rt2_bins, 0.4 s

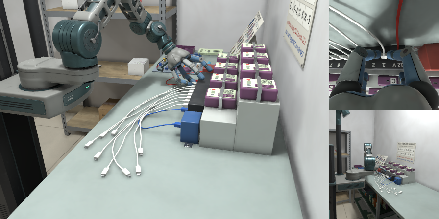R 539 349 854, 68 -11 -72, 61 64 47, 86, tips 0 -23 157, 21 0 156, 0 83 157, -87 0 158. Base. Camera 743 -795 1276, -26 86 -44, 96 28 -1

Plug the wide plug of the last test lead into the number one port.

0 128 128 128 128 128 128 112 128 127 128 130 128 127 128 128 128 128 128 128 128 128 128
